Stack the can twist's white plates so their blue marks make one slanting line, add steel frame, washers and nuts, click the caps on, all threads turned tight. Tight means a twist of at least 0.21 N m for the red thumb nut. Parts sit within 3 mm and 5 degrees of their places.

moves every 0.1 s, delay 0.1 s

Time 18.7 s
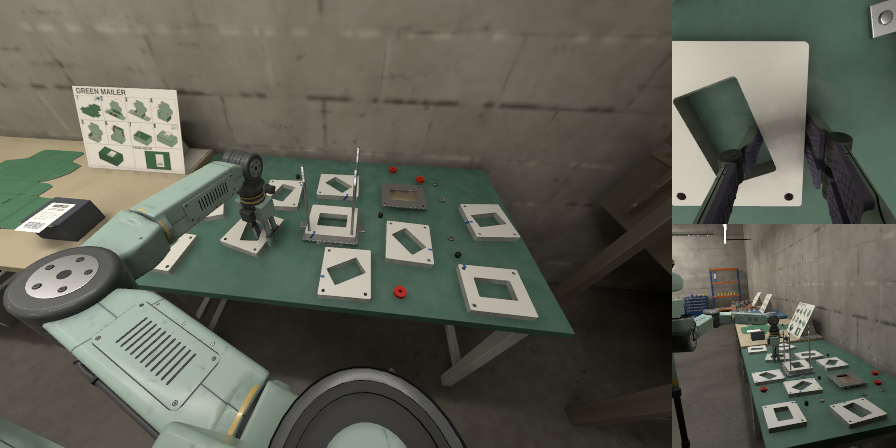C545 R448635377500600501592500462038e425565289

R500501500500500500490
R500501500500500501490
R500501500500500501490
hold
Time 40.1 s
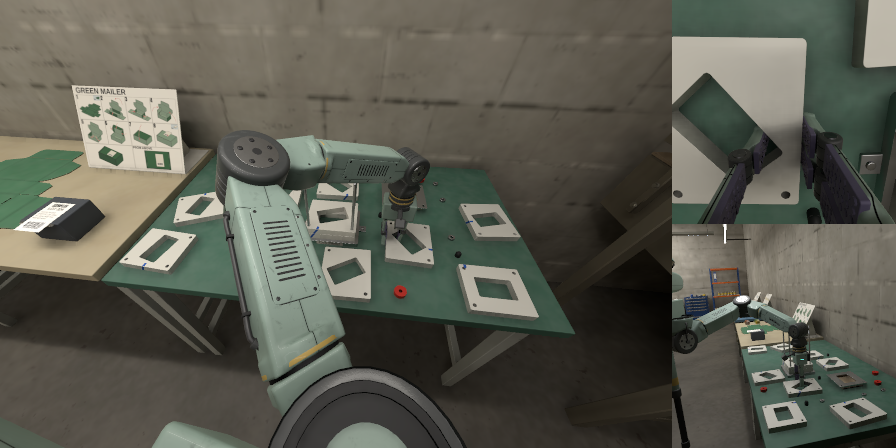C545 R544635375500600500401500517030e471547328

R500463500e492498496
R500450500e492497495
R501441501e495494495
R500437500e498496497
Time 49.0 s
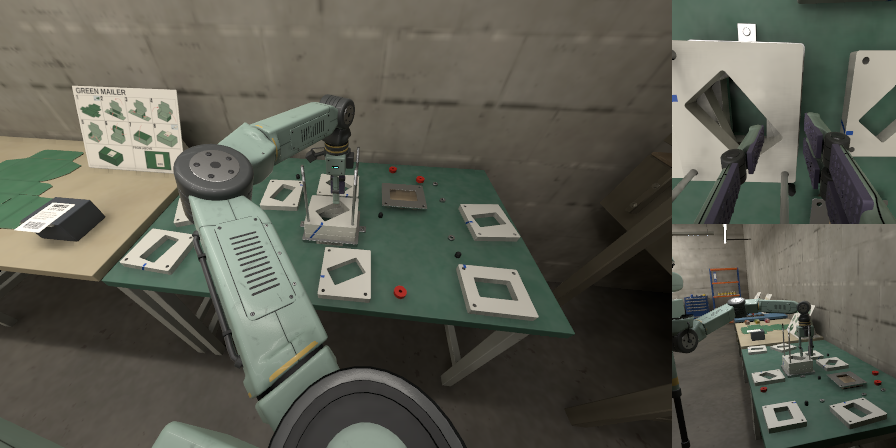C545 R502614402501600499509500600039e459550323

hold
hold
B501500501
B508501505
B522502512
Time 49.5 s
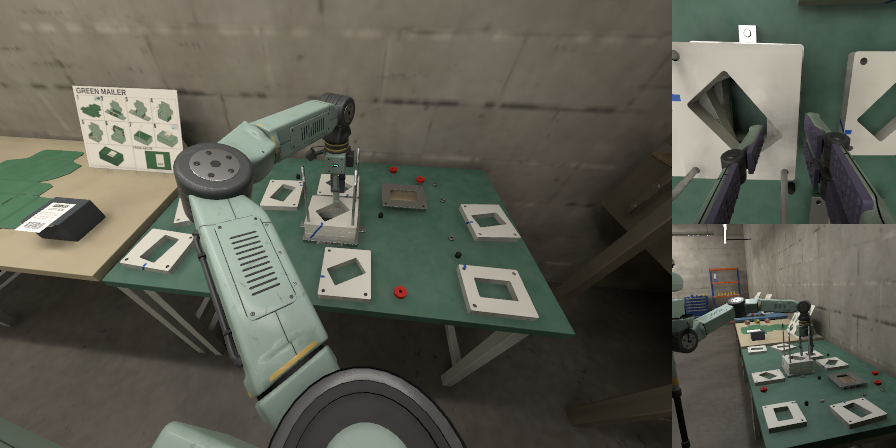C545 R502614402501600499510501600039e460549323

B537504520
B550505528
B556506532
B558507533
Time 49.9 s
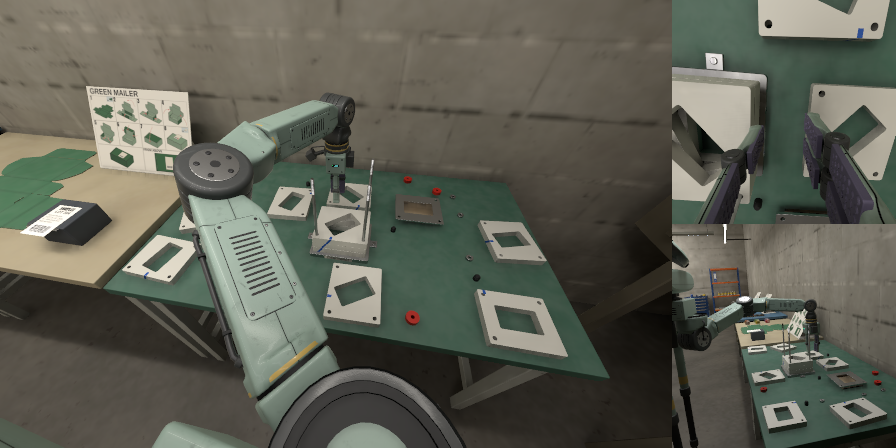C545 R502614402501600499510501600039e460549320

B555507531
B547505527
B535504521
B520502512
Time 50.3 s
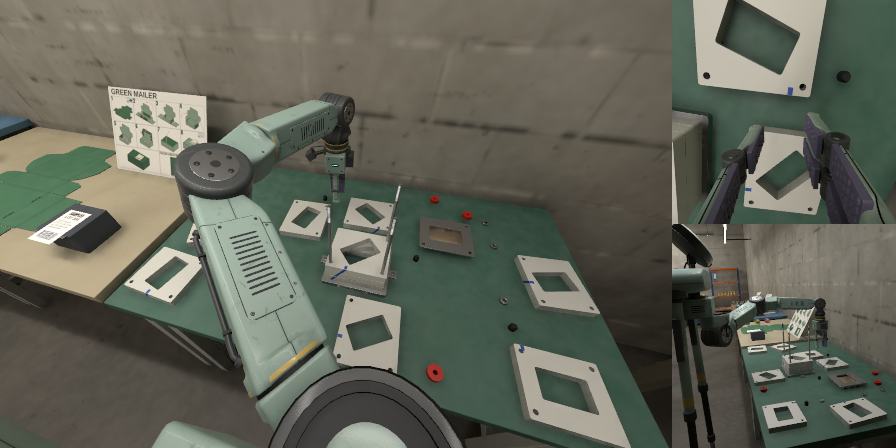C546 R502614402501600499510501600039e460549321

hold
hold
hold
hold
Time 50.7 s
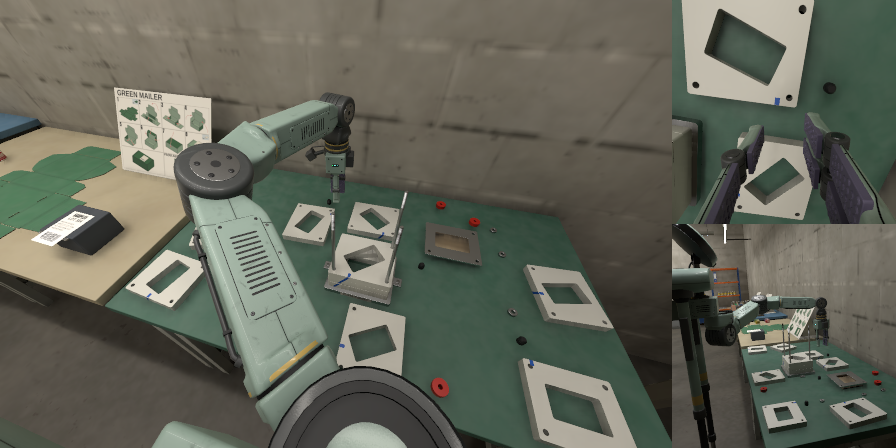C545 R502614402501600499510501600039e459549323

hold
hold
hold
R494501498500505500492
R487502496500512500500
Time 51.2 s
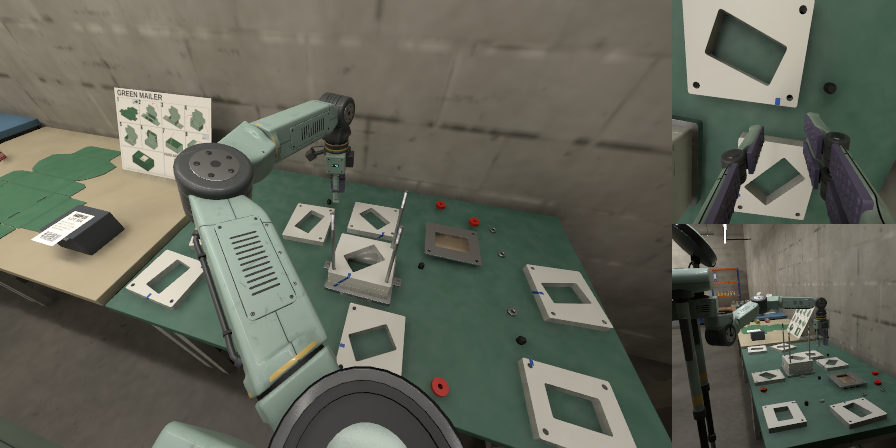C545 R502614402501600499510501600039e459549323

R475502492500522500500
R466503488500531500500
R459504486500536500500
R457505486500539500500
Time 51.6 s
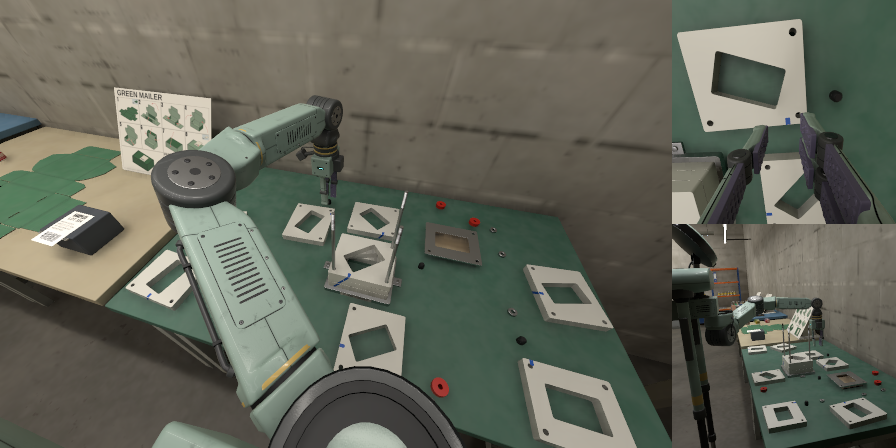C545 R493615399501600499539500592031e453550318

R456505486500540500500
R457505485500540500500
R457504485500540501500
R458504485500540501500
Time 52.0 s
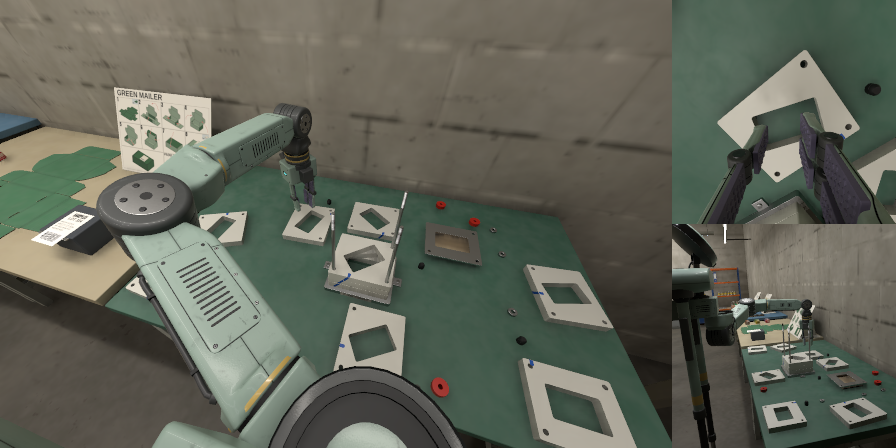C545 R475617393500600499583500556031e441553309

R458505486500539500500
R457505486500540500500
R457505485500540500500
R457505485500539501500
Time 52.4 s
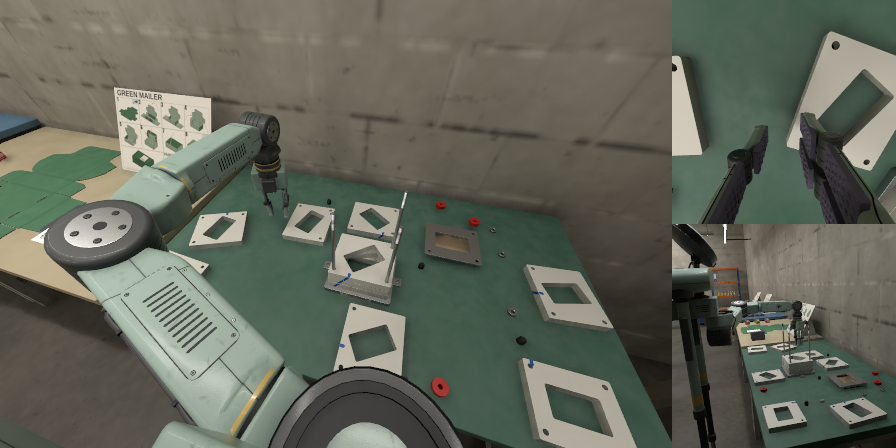C545 R457619387500600500600500501031e433556299

R458504486500539501500
R457504486499540500500
R456505485499540500500
R456505485500540500500
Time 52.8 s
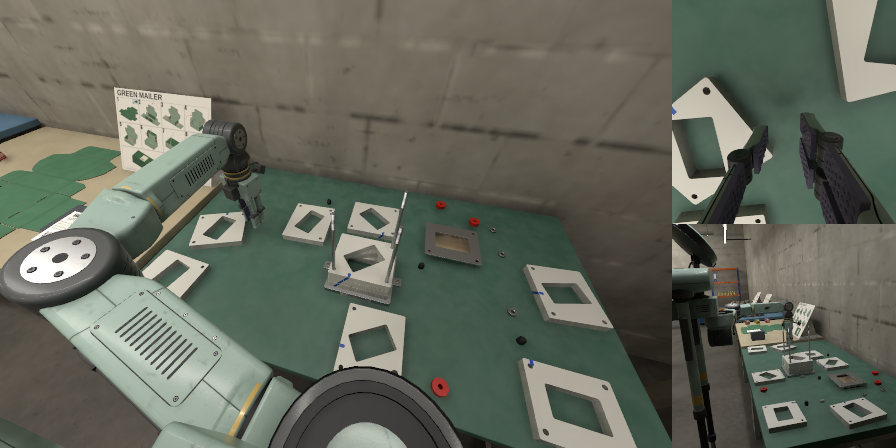C545 R438620381500600500584500447031e427559291

R457504485500540500500
R458505485500540501500
R463508488500535501500
R468511490500530500500
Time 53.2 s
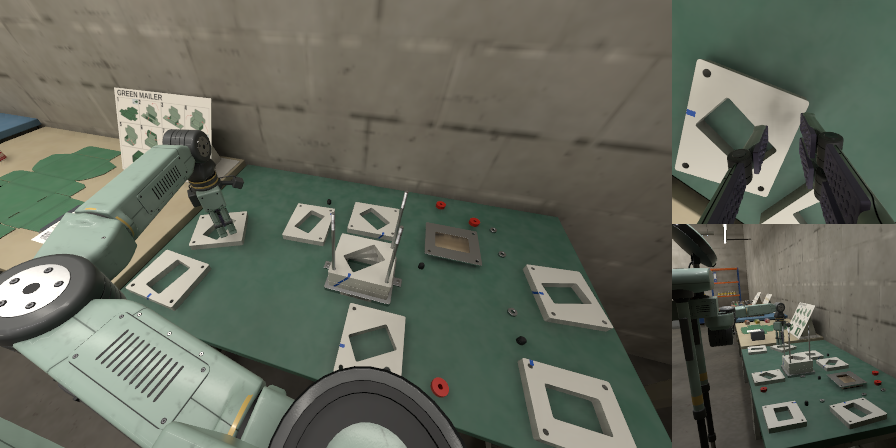C545 R420623374500600500541500409031e423563284

R482512494500518500500
R492512497500508501500
R498507499
hold
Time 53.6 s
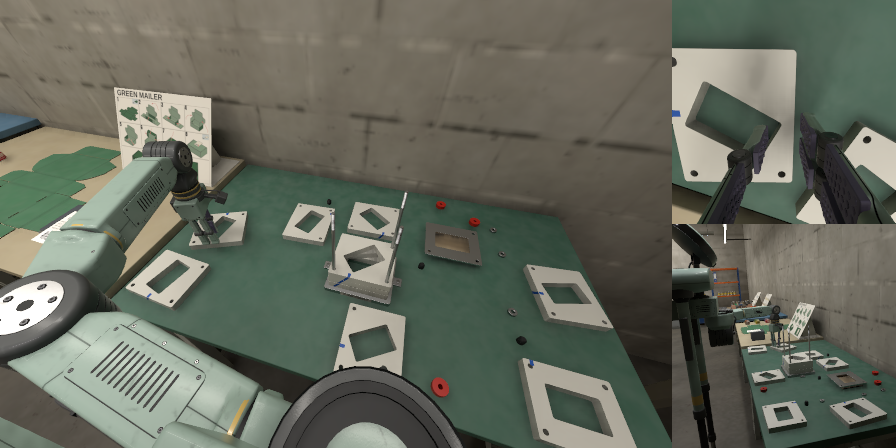C545 R411627371500600500513500401031e422566281

hold
hold
R500502500
R500504500
R501508500
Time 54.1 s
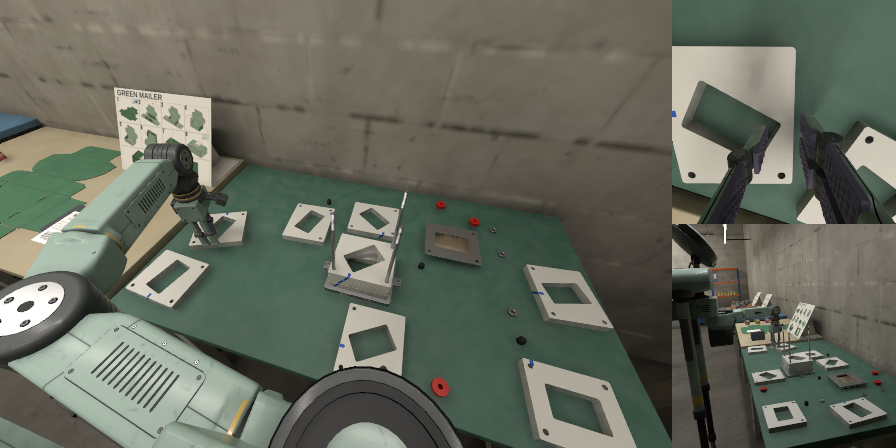C545 R411628371500600500513500401031e422566281

R501511500500500499500
R501514500
R501513501
R501509501
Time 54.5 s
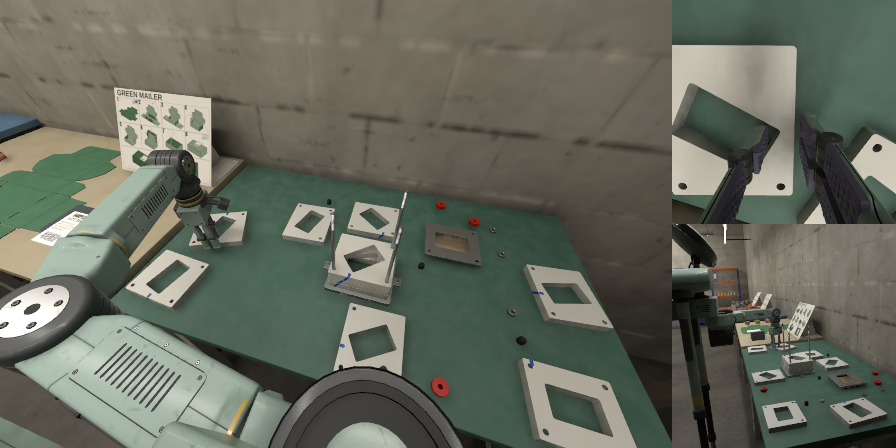C545 R411633371501600500513500401031e422569281

R500505500
R500503500
hold
R500501500500500500469
